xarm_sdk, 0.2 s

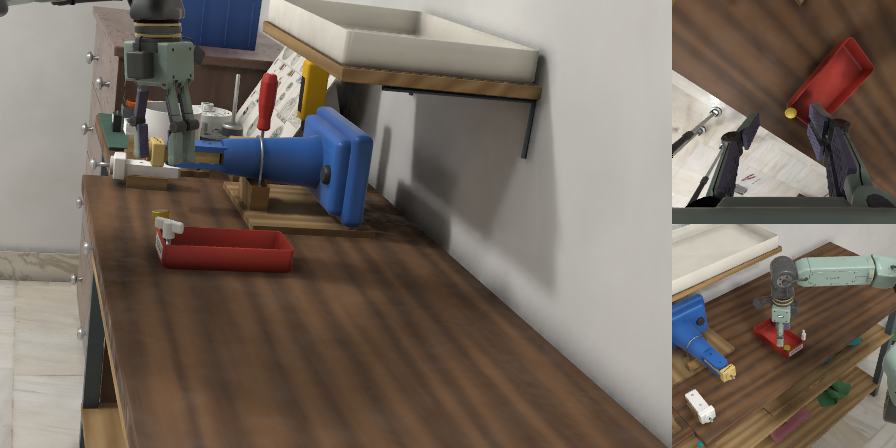R 688 33 138, 12 -7 -99, 73 -67 13, 62. Camera 687 -1440 471, 17 95 -27, 98 -14 13
arm.set_servo_cartesian([688.3, 32.8, 138.3, 172.4, -1.5, 47.9])
arm.set_gripper_position(441)

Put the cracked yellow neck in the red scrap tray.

arm.set_servo_cartesian([683.9, 80.9, 156.3, 172.9, -4.5, 38.8])
